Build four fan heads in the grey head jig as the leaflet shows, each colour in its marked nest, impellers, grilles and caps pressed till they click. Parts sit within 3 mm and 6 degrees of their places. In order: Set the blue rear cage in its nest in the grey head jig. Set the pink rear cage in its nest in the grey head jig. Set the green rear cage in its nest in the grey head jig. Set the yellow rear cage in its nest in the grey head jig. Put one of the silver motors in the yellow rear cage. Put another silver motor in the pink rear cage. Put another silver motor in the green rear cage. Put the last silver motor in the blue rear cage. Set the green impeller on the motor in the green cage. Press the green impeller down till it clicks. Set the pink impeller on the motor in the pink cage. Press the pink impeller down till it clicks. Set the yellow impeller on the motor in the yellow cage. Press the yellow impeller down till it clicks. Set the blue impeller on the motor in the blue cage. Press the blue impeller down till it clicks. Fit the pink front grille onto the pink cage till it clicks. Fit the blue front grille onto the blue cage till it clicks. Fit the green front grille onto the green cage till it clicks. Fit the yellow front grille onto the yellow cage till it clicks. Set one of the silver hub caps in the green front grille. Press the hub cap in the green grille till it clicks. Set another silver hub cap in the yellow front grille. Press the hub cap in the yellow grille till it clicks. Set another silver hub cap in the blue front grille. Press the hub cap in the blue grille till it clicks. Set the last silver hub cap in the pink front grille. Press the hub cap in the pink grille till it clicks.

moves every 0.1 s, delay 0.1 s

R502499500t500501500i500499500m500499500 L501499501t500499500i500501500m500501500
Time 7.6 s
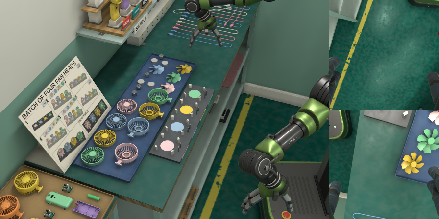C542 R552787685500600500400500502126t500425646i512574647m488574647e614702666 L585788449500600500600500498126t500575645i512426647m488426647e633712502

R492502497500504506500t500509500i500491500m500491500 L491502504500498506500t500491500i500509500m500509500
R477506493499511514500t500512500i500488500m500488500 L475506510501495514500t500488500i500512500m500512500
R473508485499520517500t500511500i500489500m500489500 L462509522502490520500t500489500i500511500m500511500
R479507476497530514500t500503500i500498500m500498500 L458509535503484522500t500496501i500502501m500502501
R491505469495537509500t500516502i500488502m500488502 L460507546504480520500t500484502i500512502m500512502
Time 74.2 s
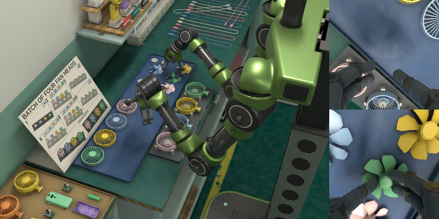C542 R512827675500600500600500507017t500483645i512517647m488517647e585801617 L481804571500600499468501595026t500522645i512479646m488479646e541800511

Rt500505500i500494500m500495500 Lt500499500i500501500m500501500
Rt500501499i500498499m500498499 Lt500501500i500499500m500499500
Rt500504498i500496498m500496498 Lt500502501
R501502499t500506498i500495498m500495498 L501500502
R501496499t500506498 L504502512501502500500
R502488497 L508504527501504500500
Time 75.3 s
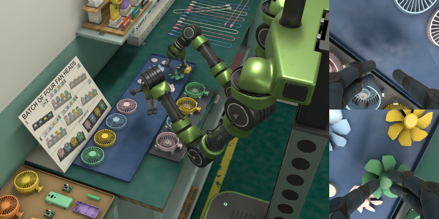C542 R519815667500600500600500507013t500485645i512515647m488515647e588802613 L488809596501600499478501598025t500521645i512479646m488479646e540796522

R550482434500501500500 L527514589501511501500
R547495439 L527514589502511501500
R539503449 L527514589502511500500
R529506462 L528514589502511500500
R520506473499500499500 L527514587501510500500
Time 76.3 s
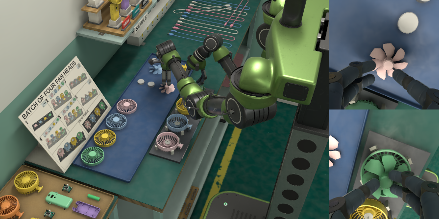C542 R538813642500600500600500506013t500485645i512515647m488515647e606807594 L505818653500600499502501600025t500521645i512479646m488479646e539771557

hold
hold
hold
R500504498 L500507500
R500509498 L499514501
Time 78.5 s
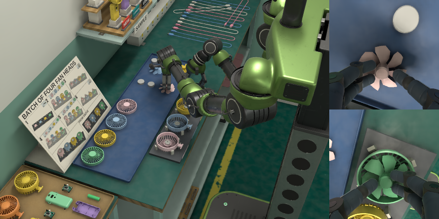C542 R538819642500600500600500506022t500480645i512520647m488519647e609807591 L504827655500600500502500600026t500522645i512479647m488479647e539771557

R502488499t500496500
R505487499500500498500i500501500
R510489499500500496500
R514494500500500495500
R516499500500500494500 Lm500500499
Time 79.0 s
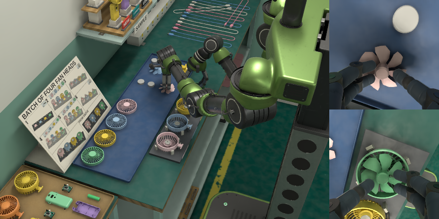C542 R540815642503600500600497506028t500477645i512522647m488522647e607807593 L504827655500600500502500600026t500522646i512480646m488479647e539771557

R512507500
R508513499
R504515499 Lt500500499
R503517498
hold
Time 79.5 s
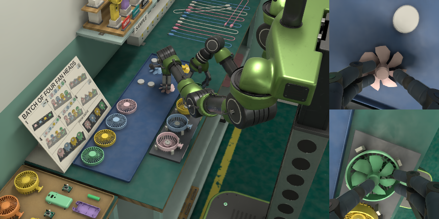C542 R543817642505600501600495506027t500478644i512522647m488522647e608807591 L504827654500600500502500600026t500522645i512480646m488479646e539771557

R503515499t500499502 Li500500501m500500501
Rt500498503 Lt500498500i500501500m500501500
Lt500495498i500503499m500503499
Rt500496504 Lt500494499i500504499
Lm500503499
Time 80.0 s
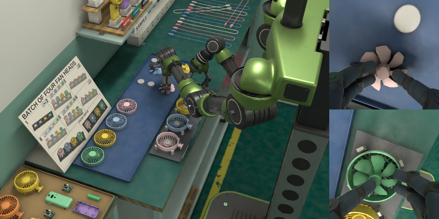C542 R542817642503600501600497506025t500480643i512522647m488522647e609807591 L505827654500600500502500600020t500518644i512482646m488481645e538771557

R504513499t500497503i500498500m500499500
R502507499t500499501i500497499m500497499 Lt500498500i500502500m500502500
R500501499t500502500i500495499m500495499 Lt500498500i500502500m500502500
R498494504i500495499m500495499 Lm500502500
R496490513 Lt500498500i500503500m500503500
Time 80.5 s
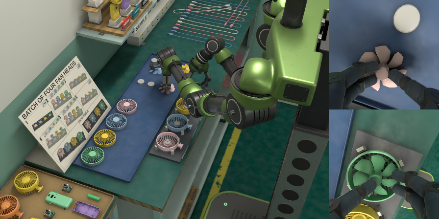C542 R542817642505600500600495506020t500481644i512518646m488518646e608807592 L504827655500600500502500600016t500516644i512484646m488483645e539771557

R489491535500500499500t500497502i500503501m500503501
R482496558500500502500t500497502 Lt500498499
R477502576500500503500 Lt500497499i500503499m500503499
R474506585500500503500 L500499498
R474508589501500503500 L501494498
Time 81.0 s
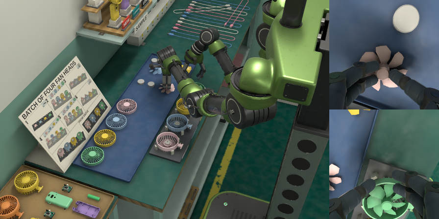C542 R535816663504600499600496506025t500478646i512521647m488520647e596805607 L505827655500600500502500600014t500516644i512485646m488484646e539771557

R474508587501499504500 L501487495
R478506575 L500479482
R483504559501500503500 L500474465500499500500
R490502536501500502500 L500473444
R495500518 L501473428500498499500
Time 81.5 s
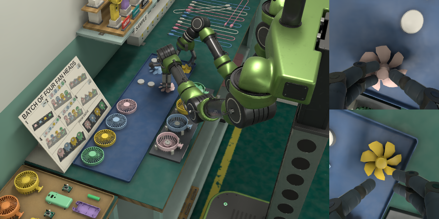C542 R527819691501600499600499507025t500478646i512521647m488521647e586798626 L504820647499600500502500600014t500516644i512485646m488484645e540778551

R498500506 L501475417
L501477412499498499500
L501484410499498500500
L501490409499498500500
L501496408
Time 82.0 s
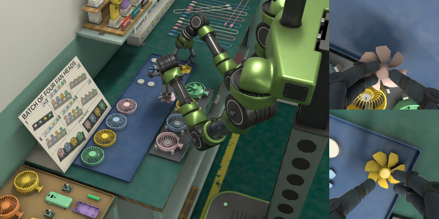C542 R526819693500600499600500507025t500478646i512521647m488521647e586798627 L504813618500600501499499600014t500516644i512485646m488484645e543792534

L501498408499498499500
L501500408
L501500408499498500500
L501501408499498500500
L501501411
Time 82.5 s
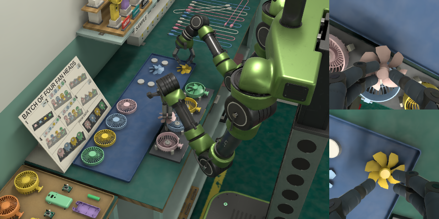C542 R526819693500600500600500507025t500478646i512521647m488521647e586798627 L504812580500600501496499600014t500516644i512485646m488484645e553804507

L501502423
L501503439
L501503461
L501502479499499500500
hold
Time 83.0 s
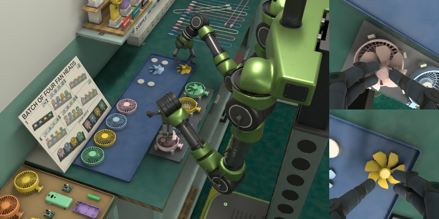C542 R526819693500600500600500507025t500478646i512521647m488521647e586797627 L505813558500600501495499600014t500516644i512485646m488484645e561807495

hold
hold
hold
R501509499 L501505499
R501518500 L501510499
R501524500 L501513499
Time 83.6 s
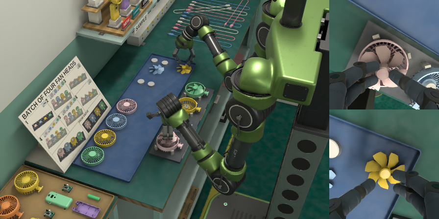C542 R526819693500600500600500507025t500478646i512521647m488521647e586798627 L505813557500600500495500600014t500516644i512485646m488484645e561807494

R500522500 L501512499
R500515499 L501509499
L501505499
hold
Li500502500
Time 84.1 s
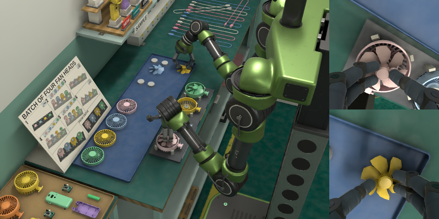C542 R526827693500600500600500507025t500478646i512521647m488521647e587798625 L505817557500600501495499600014t500516644i512485645m488484645e563807493

hold
hold
L501502500
hold
L502502501
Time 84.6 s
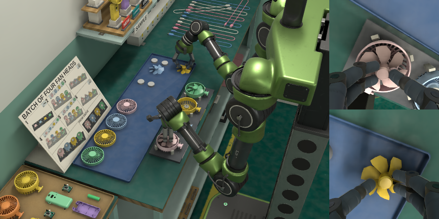C542 R526827693500600500600500507025t500478646i512521647m488521647e587799625 L505817557500600500495500600014t500516644i512485646m488484645e563807493

Li500503499
Rt500499500
Ri500499500
Ri500499499
L500500498
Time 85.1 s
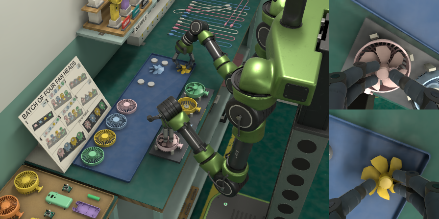C542 R526827693500600500600500507025t500478645i512521647m488521647e587799625 L505818558500600500495500600014t500516644i512485646m488484645e563807493

hold
Lm500503500
L500499499
Ri500501501m500499500
Lt500496499
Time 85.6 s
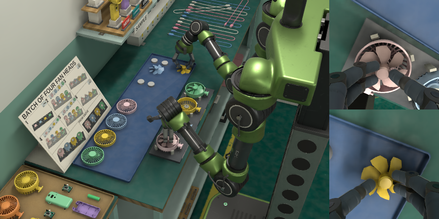C542 R526827693500600500600500507025t500478645i512520646m488521647e587799625 L505818557500600500495500600014t500516644i512485646m488484646e563807493

hold
Lt500497499i500502499
L500502499t500499500i500501500m500501500
L500503499t500501500i500499500m500499500
Lt500503500i500498500m500498500
Lt500504500i500496500m500496500
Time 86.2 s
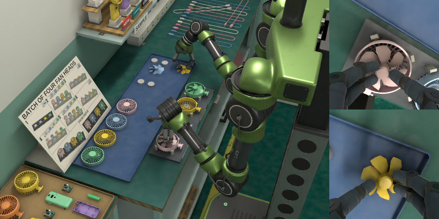C542 R526827693500600500600500507025t500478645i512521647m488521647e587799625 L505818557500600500495500600017t500517645i512484646m488483646e564807493

hold
Rt500499501 L501498500t500503500i500496500m500496500
L501493500t500503500
L501488499
L500486494498500500500
